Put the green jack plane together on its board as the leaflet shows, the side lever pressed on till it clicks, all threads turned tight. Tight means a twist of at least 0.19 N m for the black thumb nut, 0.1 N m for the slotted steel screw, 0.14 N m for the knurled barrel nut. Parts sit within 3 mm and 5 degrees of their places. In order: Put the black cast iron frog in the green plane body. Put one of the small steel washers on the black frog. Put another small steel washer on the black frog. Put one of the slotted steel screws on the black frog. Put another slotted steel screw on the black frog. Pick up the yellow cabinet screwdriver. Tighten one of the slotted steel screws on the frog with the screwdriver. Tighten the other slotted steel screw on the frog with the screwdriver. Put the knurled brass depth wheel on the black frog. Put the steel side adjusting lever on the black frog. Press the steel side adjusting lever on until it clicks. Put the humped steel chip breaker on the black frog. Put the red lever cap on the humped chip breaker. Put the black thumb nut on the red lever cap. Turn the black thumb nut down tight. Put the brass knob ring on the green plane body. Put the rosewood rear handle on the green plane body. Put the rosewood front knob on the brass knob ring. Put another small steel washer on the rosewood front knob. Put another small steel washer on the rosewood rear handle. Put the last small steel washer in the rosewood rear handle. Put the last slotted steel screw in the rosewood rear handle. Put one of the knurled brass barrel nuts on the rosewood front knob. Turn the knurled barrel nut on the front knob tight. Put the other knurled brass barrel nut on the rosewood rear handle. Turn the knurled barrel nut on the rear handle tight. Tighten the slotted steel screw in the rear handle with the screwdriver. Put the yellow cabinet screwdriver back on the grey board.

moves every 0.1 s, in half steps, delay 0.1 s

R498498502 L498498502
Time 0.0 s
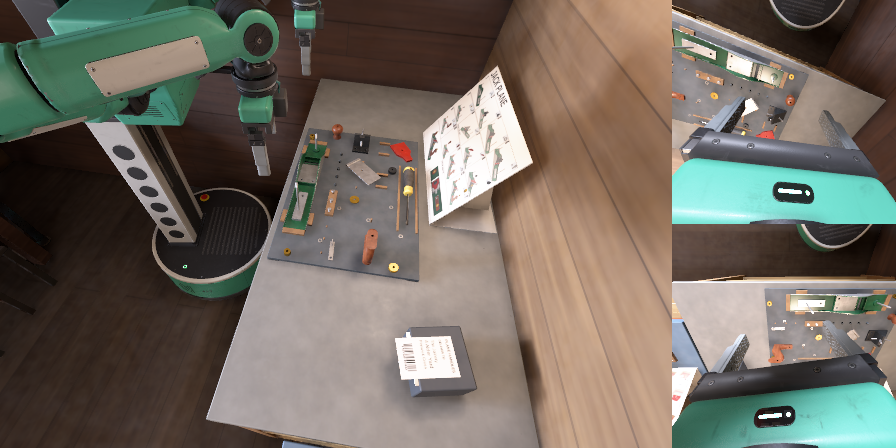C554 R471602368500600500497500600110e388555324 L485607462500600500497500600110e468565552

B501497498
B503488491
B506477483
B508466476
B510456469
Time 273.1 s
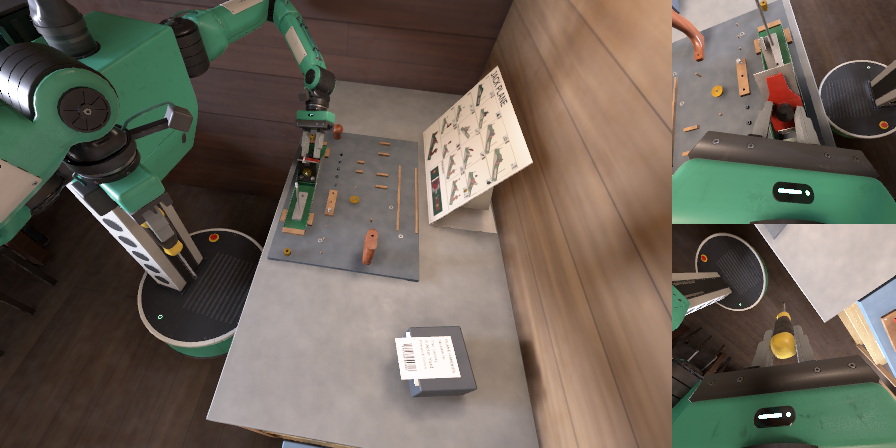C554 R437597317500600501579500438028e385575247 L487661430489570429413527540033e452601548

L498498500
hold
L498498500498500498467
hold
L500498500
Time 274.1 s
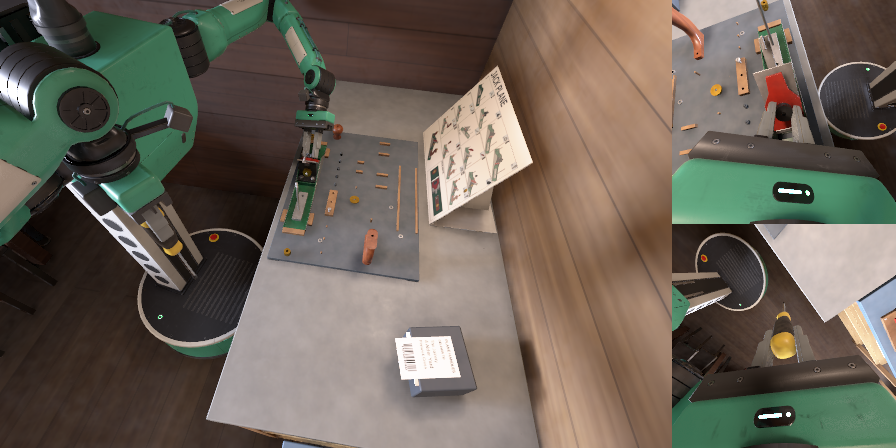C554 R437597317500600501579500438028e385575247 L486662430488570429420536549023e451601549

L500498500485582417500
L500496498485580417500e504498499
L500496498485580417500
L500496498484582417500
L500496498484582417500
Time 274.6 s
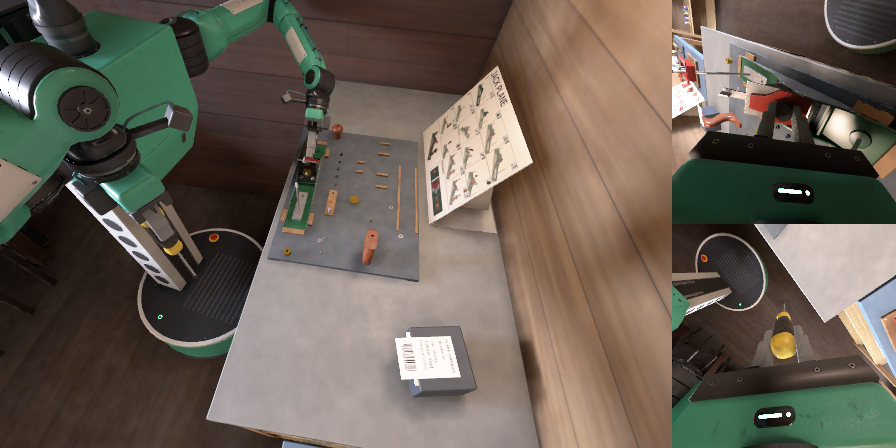C554 R437597317500600501579500438028e385574247 L486662430488571430514571569023e452601548

L500496498485580419500
L500496498485580419500
L501494496484580417500
L499494496485572427500
L499494496487554446500e504496501
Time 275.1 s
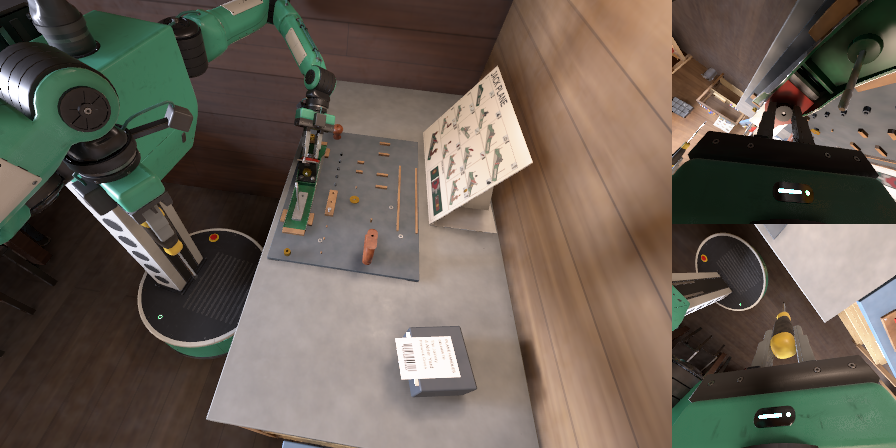C554 R437597317500600501579500438028e385574247 L486662430488571430594531516023e451602549

L498494498492536461500
L498494498493530468500
L498494498492530470500
L498494498494528470500
L499494496494528470500
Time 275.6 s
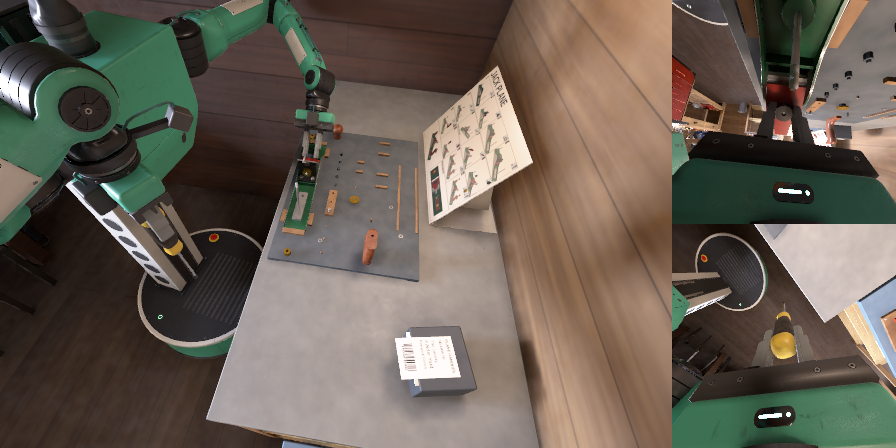C554 R437597317500600501579500438028e385574247 L486662430489571430597493477023e451602549

L498494498494528470500
L498494498492530470500
L497494497492530470500
L497494497494528470500
L497494497494528470500
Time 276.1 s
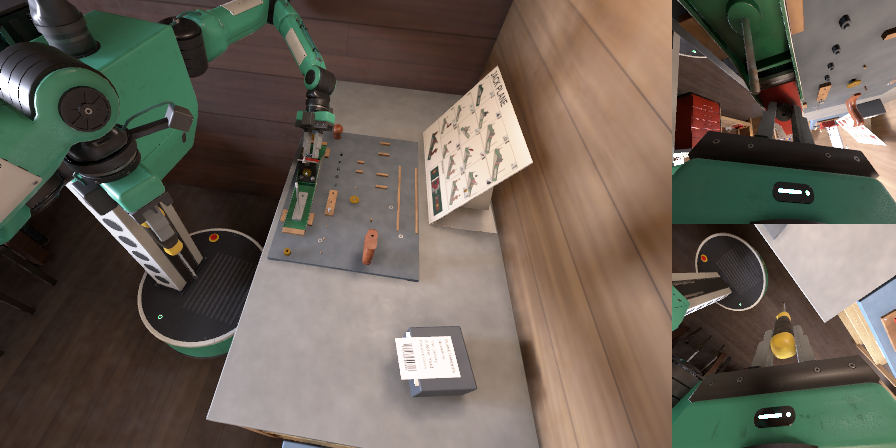C554 R437597317500600501579500438028e385574247 L487662430489571430582467453023e451602549

L497494497494526472500
L497494497494520480500
L497496497497514487500
L498498500501496504500
hold
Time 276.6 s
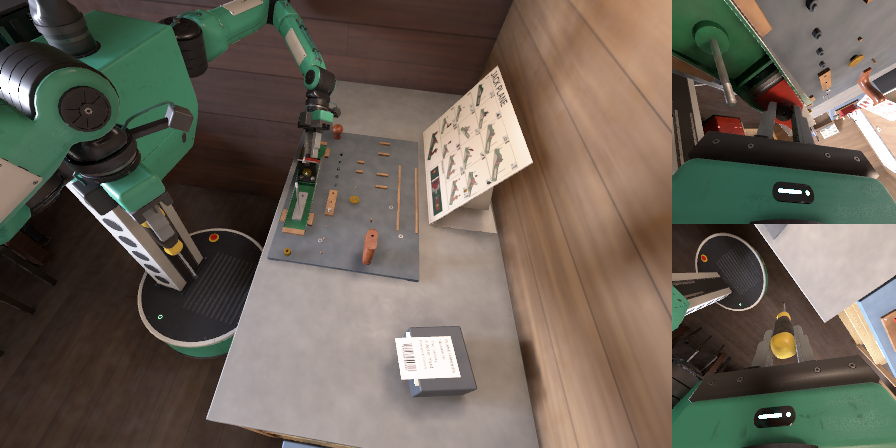C554 R437597317500600501579500438028e385574247 L487662430489570430563450440023e451603549

hold
hold
hold
L497496497498508491500
L497496497496518481500
L497496497495522476500
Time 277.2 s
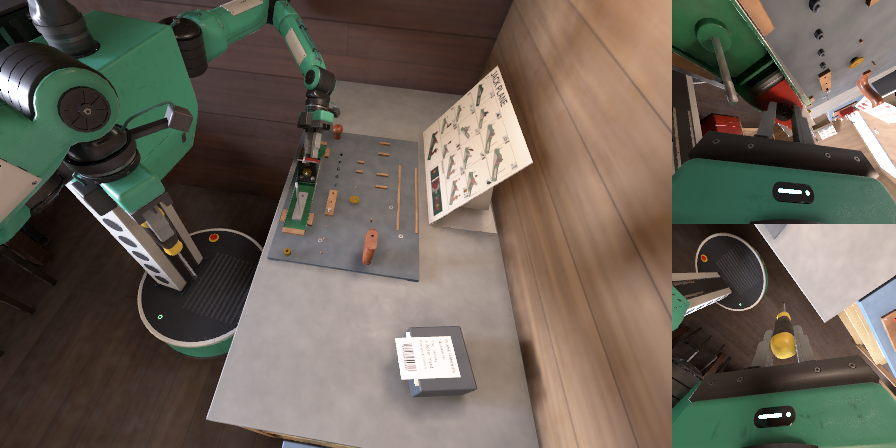C554 R437597317500600501579500438028e385574247 L487662430489571430562450440023e451603549

L497496497495524474500
L497496497495524474500
L497496497495522476500
L497496497495516485500
hold
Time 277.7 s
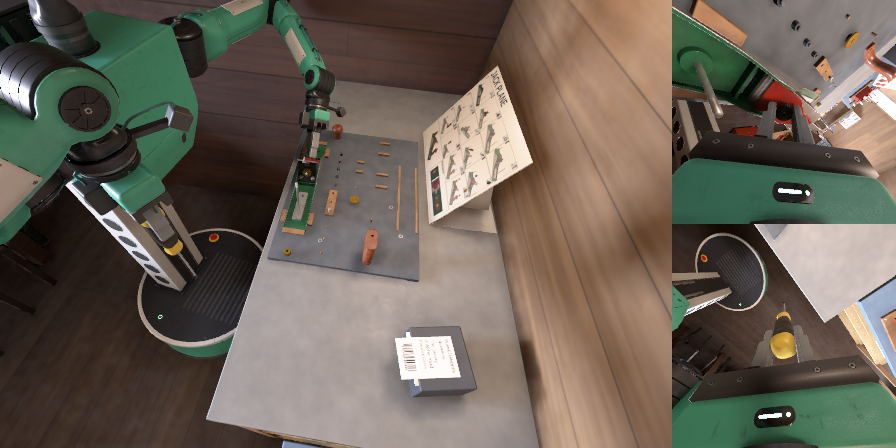C554 R437597317500600501579500438028e385574247 L487662430489570430540438432023e451603549

hold
L497496497499502496517
hold
hold
hold
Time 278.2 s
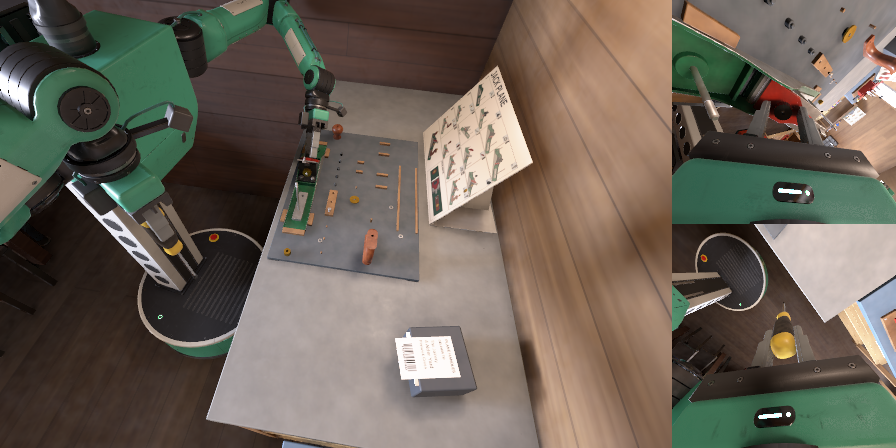C554 R437597317500600501579500438028e385574247 L486662429490570430536437431040e451603549

L497498503
L500492510500500502500
L500480516502498502500
L503460515506498501500
L507448508511500498500
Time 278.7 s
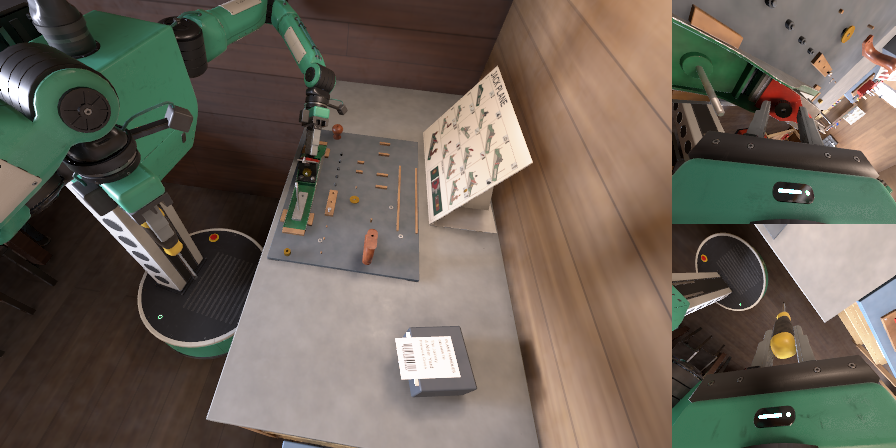C554 R437597317500600501579500438028e385574247 L487660431489570430537437432040e449602550

L522460482518504494500
L541480454528508492500
L562492432537510490500e635484409
L575498420544510487500e644472376
L578498415546512486500e636464358
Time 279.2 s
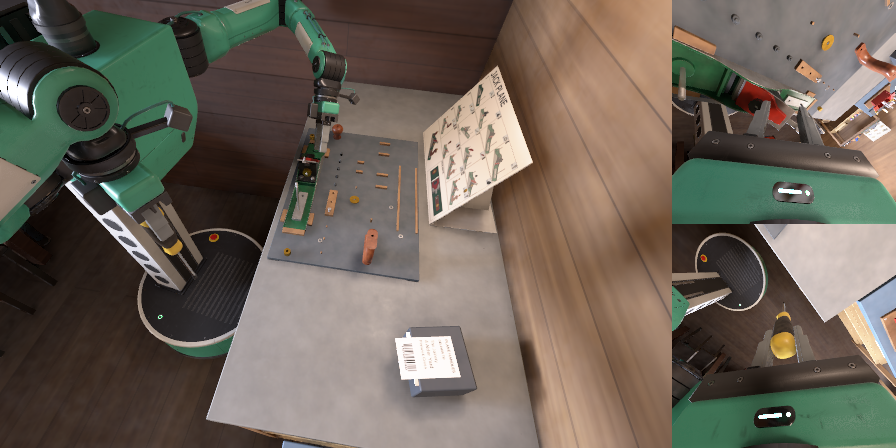C554 R437597317500600501579500438028e385574247 L499652422491587451528455415040e475598531

L578500415548512486500e621462342
L575514420549512484500e599464337
L566538431546512486500
L542562456535510489500
L518570483520506494500
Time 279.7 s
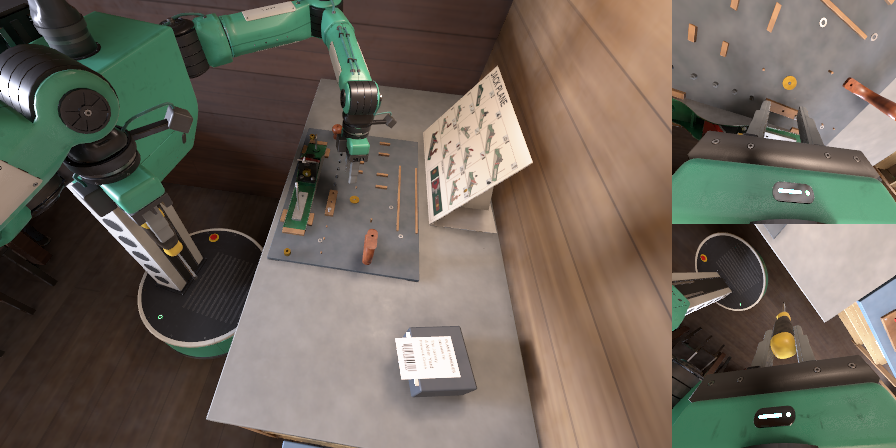C554 R437598317501600501579500438028e385575247 L519658401499600493514493401040e498592492

L502560502509502496500
L497536505505502497500
L498516502
L500504500500500500500
hold
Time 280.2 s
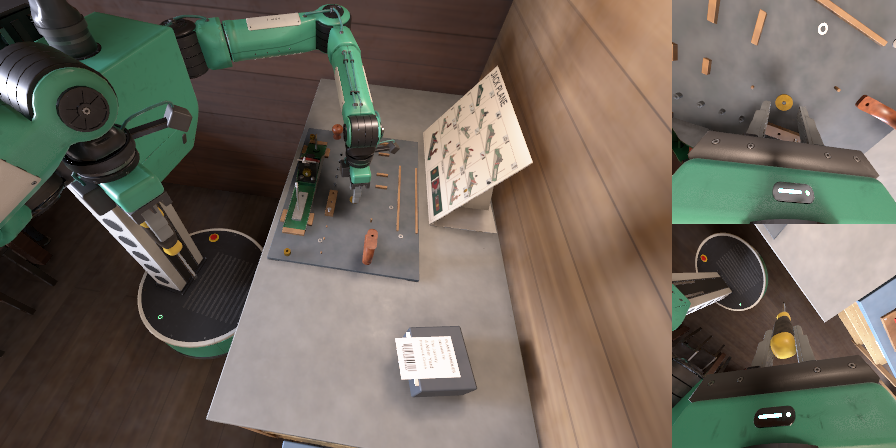C554 R437597317501600501579500438028e385575247 L520669400501600501512500401040e500596488

hold
L497498503
hold
hold
hold
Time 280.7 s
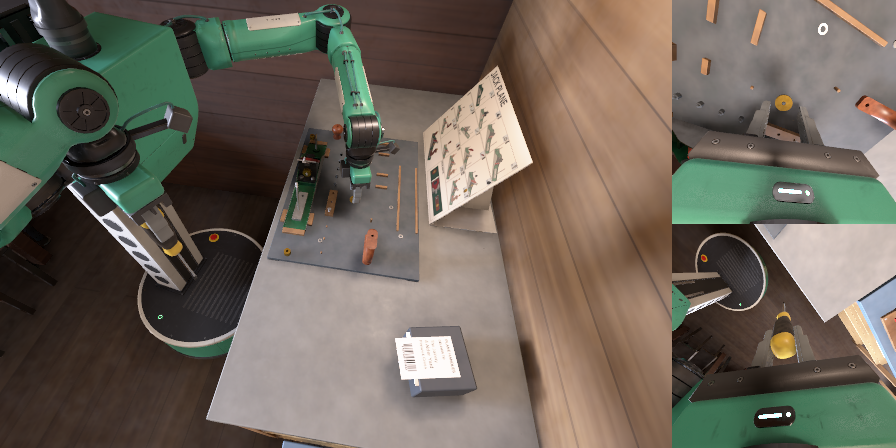C554 R437597317500600501579500438028e385575247 L520669400501600500512500401040e500596489

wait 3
L499500504
hold
L498498502
hold
hold
L498504502
L500510502e501498494
L500518502
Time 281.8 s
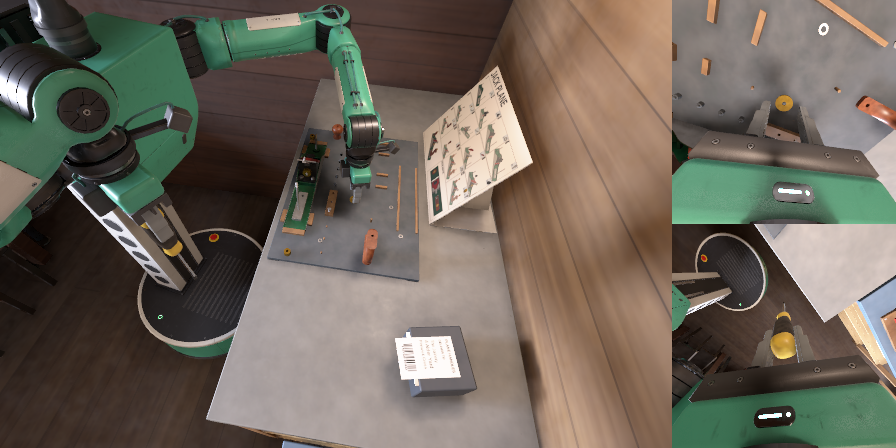C554 R437597317500600501579500438028e385575247 L520669400501600500512500401040e500596489

L498520500
L498518500
L500512502
hold
hold
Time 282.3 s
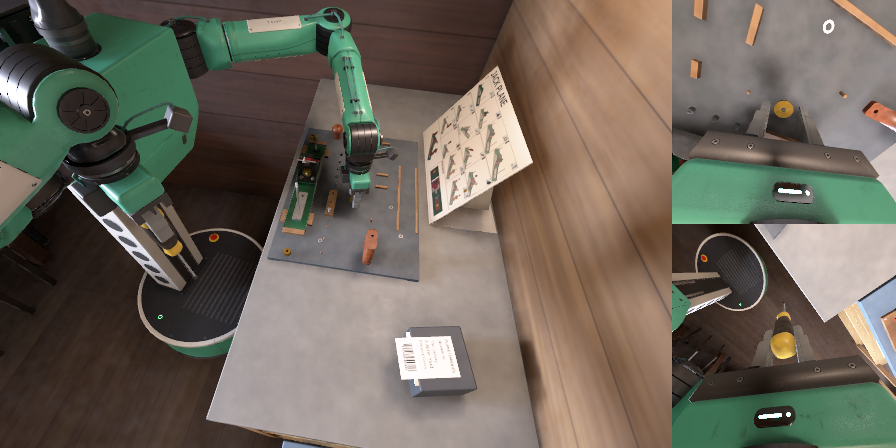C554 R437597317500600501579500438028e385575247 L520675400501600500512500401040e500597488

L498498502
hold
hold
L500498502500500500460
hold
hold
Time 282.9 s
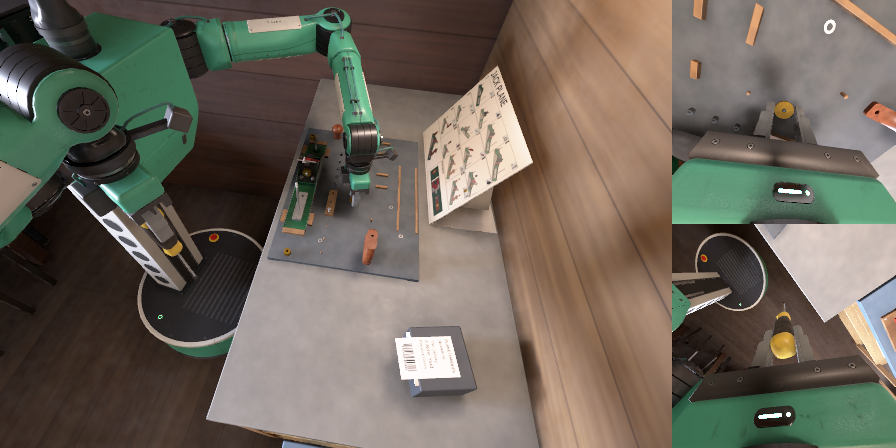C554 R437597317500600501579500438028e385575247 L520674400501600500512500401026e500597488

hold
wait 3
L498486502
L498472502
L498452502
L494440507
